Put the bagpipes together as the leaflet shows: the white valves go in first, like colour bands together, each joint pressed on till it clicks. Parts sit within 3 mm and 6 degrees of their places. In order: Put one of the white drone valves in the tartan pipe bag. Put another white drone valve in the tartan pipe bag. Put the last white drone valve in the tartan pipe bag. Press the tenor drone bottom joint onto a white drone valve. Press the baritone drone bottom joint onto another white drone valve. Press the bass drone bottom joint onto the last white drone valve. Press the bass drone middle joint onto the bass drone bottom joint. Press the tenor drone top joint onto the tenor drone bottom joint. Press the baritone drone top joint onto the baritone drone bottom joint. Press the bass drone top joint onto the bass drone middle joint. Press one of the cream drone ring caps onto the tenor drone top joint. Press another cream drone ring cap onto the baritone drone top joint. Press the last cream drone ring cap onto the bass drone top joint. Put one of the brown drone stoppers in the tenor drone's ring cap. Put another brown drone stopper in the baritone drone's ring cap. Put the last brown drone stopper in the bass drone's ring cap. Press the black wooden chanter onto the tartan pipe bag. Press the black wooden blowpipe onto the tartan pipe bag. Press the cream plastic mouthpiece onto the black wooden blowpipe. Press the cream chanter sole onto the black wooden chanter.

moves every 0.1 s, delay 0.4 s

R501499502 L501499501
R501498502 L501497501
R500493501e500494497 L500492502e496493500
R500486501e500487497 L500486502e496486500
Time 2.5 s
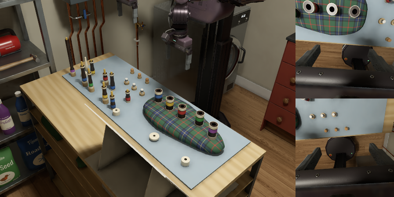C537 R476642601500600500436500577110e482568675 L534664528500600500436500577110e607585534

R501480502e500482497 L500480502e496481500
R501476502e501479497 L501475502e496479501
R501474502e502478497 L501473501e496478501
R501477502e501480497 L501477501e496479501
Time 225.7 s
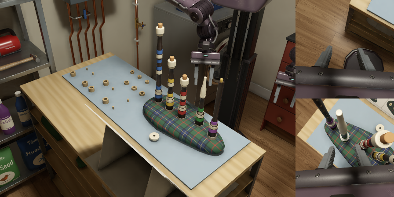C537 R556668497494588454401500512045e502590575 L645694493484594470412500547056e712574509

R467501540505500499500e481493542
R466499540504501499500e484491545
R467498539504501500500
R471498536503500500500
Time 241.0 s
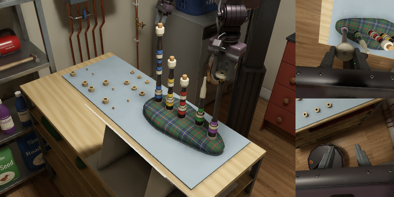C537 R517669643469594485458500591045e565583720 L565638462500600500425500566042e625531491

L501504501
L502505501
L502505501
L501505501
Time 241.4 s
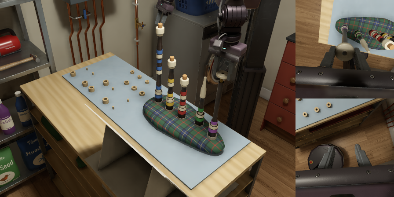C537 R517669643469594485458500591045e565583720 L566639462500600500425500566042e625531491

L501505501
L502505501
L502504501
L502505501
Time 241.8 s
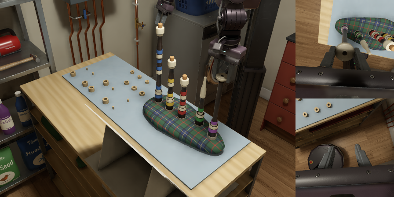C537 R517669643469594485458500591045e565583720 L566642462500600500425500566042e624533490

L502506501
hold
hold
L502503501
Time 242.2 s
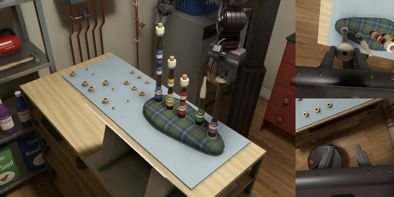C537 R517669643469594485458500591045e565583720 L566643462500600500425500566042e624533489

L502500501500500500524
L502499501
hold
hold
L501499502
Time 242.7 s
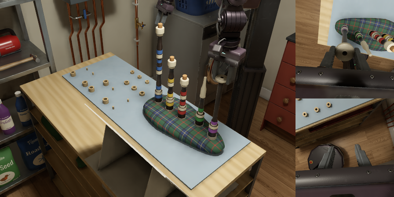C537 R517669643469594485458500591045e565583720 L566643462499600500425500566042e624533489

hold
L501497501
L498489499
L494478497
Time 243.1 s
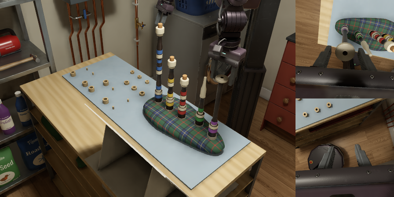C537 R517669643469594485458500591045e565583720 L566643462499600500425500566066e624533490

L490464495e502501500
L487455495e500501499
L486455495501500500500
L487461495
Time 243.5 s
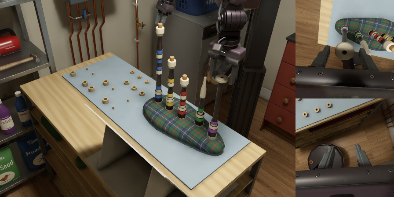C537 R517669643469594485458500591045e565583720 L565639462500600500425500566066e624532491

L490471496
L494481498
L498490499
hold
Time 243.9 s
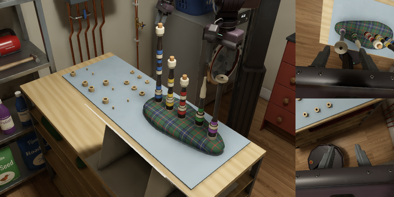C537 R517669643469594485458500591045e565583720 L559621459499600500425500566066e623530491

L502499501
hold
hold
hold
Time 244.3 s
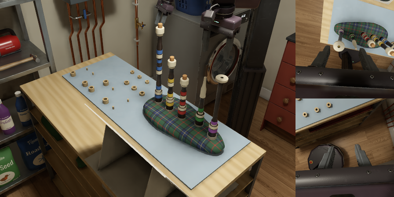C537 R517669643469594485458500591045e565583720 L556614458500600500425500566066e622528492

hold
hold
hold
hold
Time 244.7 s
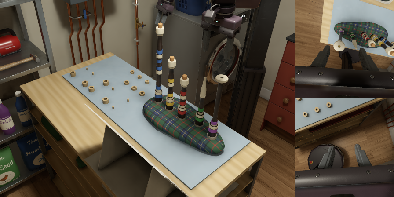C537 R517669643469594485458500591045e565583720 L556614458500600500425500566066e622528492

hold
hold
hold
hold
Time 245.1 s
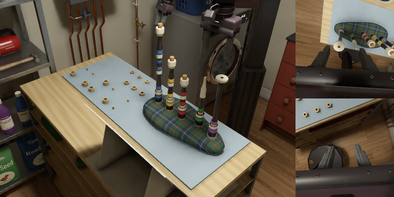C537 R517669643469594485458500591045e565583720 L556614458500600500425500566066e622528492

hold
hold
hold
hold
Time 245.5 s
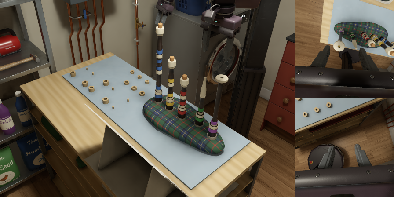C537 R517669643469594485458500591045e565583720 L556614458500600500425500566066e622528492

done
